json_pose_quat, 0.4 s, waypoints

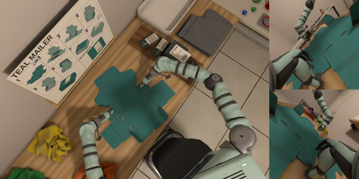R 601 -141 19, 1 21 -98, 8 97 21, 29, tips 13 10 91, 13 68 91, 5 37 62. L 599 151 18, 2 -21 -98, -9 97 -21, 29, tips 13 -11 91, 13 -68 91, 5 -37 62. Base. Camera 429 102 1197, 16 -15 -98, -66 -75 0
{"right": {"position": [0.601, -0.141, 0.019], "rotation": [0.003, 0.041, 0.994, 0.105], "gripper": 0.029, "thumb": [0.013, 0.010, 0.091], "index": [0.013, 0.068, 0.091], "middle": [0.005, 0.037, 0.062]}, "left": {"position": [0.599, 0.151, 0.018], "rotation": [0.005, -0.047, 0.993, -0.104], "gripper": 0.029, "thumb": [0.013, -0.011, 0.091], "index": [0.013, -0.068, 0.091], "middle": [0.005, -0.037, 0.062]}, "base": [0.000, 0.000, 0.000]}

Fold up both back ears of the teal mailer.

{"right": {"position": [0.601, -0.138, 0.000], "rotation": [0.003, 0.042, 0.994, 0.105], "middle": [0.005, 0.037, 0.063]}, "left": {"position": [0.600, 0.147, -0.001], "thumb": [0.014, -0.011, 0.091]}}
